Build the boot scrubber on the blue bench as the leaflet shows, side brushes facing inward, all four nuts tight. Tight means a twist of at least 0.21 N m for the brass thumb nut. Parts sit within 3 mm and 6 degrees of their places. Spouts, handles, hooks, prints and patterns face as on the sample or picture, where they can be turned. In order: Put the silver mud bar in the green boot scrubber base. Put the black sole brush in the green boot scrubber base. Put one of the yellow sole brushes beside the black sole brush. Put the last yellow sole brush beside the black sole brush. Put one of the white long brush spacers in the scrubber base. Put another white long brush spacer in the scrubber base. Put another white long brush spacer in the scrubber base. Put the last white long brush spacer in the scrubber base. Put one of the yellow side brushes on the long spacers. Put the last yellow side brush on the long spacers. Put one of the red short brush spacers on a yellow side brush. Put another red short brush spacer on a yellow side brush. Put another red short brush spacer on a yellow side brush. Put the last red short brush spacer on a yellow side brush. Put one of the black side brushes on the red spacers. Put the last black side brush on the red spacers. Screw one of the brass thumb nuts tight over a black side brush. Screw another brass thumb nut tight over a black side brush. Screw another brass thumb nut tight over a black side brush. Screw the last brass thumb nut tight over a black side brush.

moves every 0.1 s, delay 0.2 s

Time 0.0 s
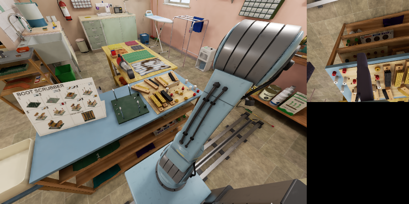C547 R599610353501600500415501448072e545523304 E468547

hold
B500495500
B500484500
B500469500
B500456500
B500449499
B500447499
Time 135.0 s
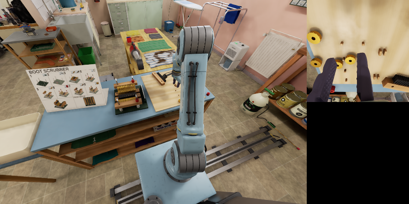C552 R545641407500600501447500585033e534541343 E481552

R552512490
R551512490500499499500e532507501
R551511490e532507500
R551511490
R549511491
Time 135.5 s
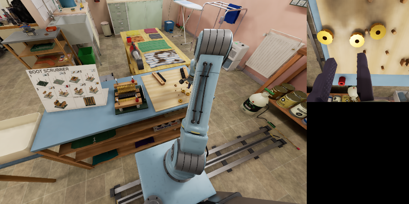C552 R573647401501600500445500584033e551543343 E481552

R540508493500499500500
R529506494
R514503497
hold
hold
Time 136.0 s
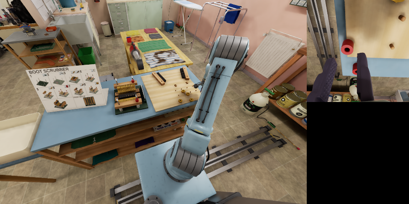C552 R597652396501600500444500583033e564548344 E481552

hold
R500500500
R500505500
R500512500
R500518500
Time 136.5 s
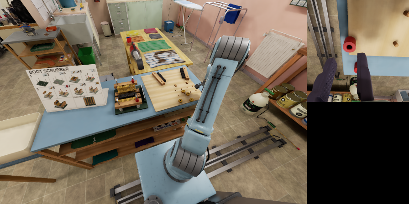C552 R598653396501600500444500583033e565548344 E481552

R500519501
R500517500
R500512500
R501508498
R501503498
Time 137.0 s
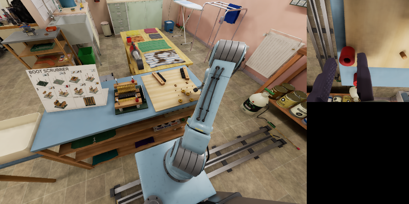C552 R598662396501600500444500583033e567552347 E481552

R501500498
hold
hold
R500500500500500500467
hold
hold
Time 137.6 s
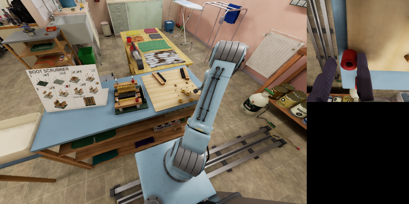C552 R598663395501600500444500583033e568553348 E481552

hold
hold
hold
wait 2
R500491500
R497483499
